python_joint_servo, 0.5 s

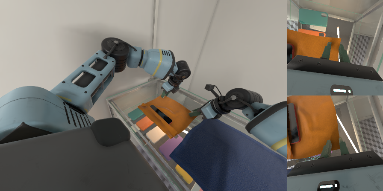R joints 114 -4 -89 55 -75 59 -33, 586 164 17, 5 58 -81, 100 -7 1, 26. L joints -41 144 53 80 -86 84 124, 594 364 16, 3 36 -93, 100 -6 1, 26. Torso joints 415. Base. Camera 163 66 387, 52 61 -60, 77 -64 0
right.servo_j([1.988, -0.061, -1.554, 0.961, -1.301, 1.022, -0.567])
right.gripper.move(0.026)
left.servo_j([-0.724, 2.506, 0.932, 1.388, -1.494, 1.460, 2.171])
left.gripper.move(0.026)
torso.move(0.415)
base.move(0.000, 0.000, 0.000)

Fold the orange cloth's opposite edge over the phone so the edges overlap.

right.servo_j([1.990, -0.060, -1.559, 0.974, -1.304, 1.028, -0.560])
right.gripper.move(0.006)
left.servo_j([-0.718, 2.494, 0.925, 1.415, -1.499, 1.453, 2.185])
left.gripper.move(0.006)
